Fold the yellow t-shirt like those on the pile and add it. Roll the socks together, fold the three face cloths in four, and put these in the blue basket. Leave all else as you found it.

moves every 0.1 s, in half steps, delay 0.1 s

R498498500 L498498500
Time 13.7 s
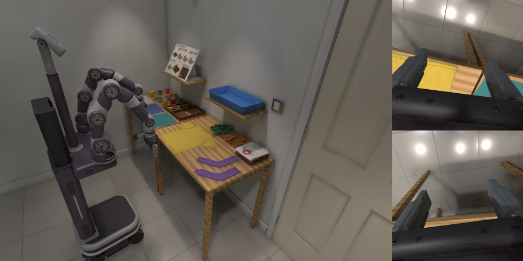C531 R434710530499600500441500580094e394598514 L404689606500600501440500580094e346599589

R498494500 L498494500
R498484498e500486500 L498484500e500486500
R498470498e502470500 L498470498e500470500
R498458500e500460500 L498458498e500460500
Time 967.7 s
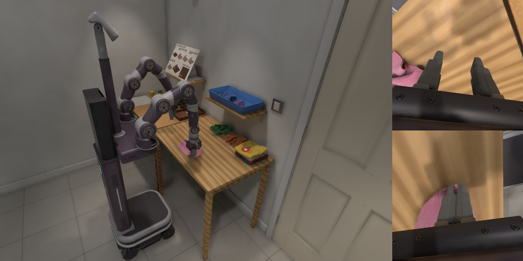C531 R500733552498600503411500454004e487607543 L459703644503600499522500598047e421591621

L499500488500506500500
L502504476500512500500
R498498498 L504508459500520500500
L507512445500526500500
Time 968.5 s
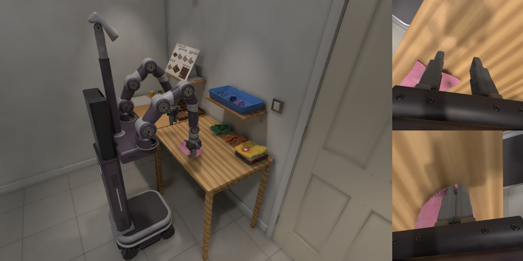C531 R500733552498600503411500454004e487607543 L461709628502600499548500588044e425592615

L514524438498530498500
L514526440498532500500
L518528440500530498500
L520530440500530498497
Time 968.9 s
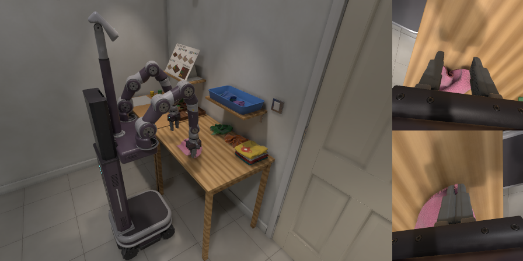C531 R500733552498600503411500454004e487607543 L465715615502600498567500574044e431596608

L520532440500530498497
L522536441500530496500
L522540441500530496500
L524540443500528496500
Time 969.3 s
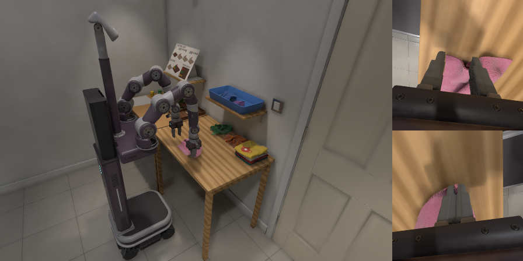C531 R500733552498600503411500454004e487607543 L470722602503600499582498557041e438601601

L518532456500522496500
L511520473500514498500
L505510487500508498500
hold
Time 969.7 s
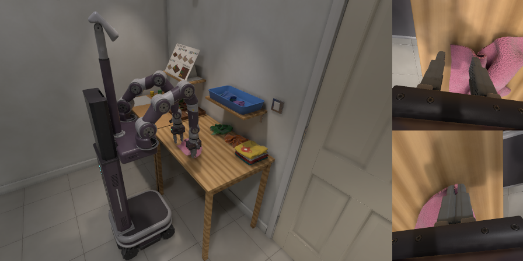C531 R500733552498600503411500454004e487607543 L474729593504600499589497545041e443608595

hold
hold
L496504500
L492514503500500498500
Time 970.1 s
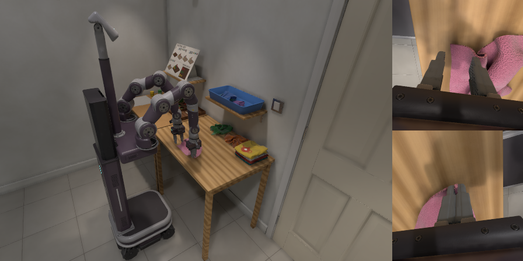C531 R500733552498600503411500454004e487607543 L474729593504600498590497544041e444608594

L492526505502498496500
L492534505
L494530501
L496520500
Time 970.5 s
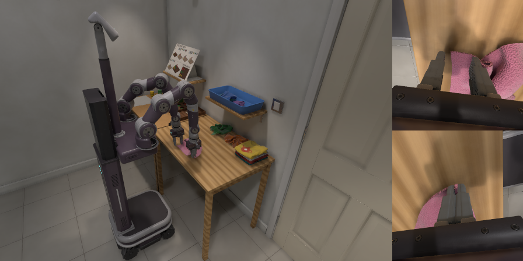C531 R500733552498600503411500454004e487607543 L473735594506600499589495545041e446612595

L498508500
L496502500
hold
hold
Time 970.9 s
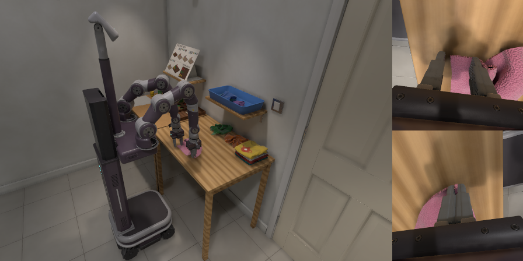C531 R500733552498600503411500454004e487607543 L473737594506600499589495545041e447614595

hold
L498500500
L498502500
L498502500
L498502500
L498502500
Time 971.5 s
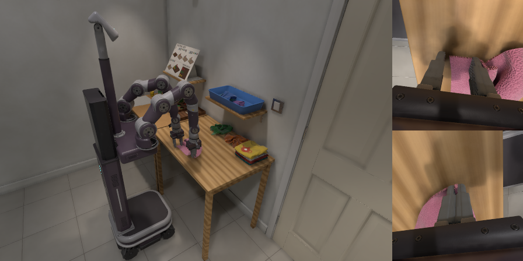C531 R500733552498600503411500454004e487607543 L473738594506600499589495545041e447615595

L500502500
L500504500
L498504500500500498497
L498502500
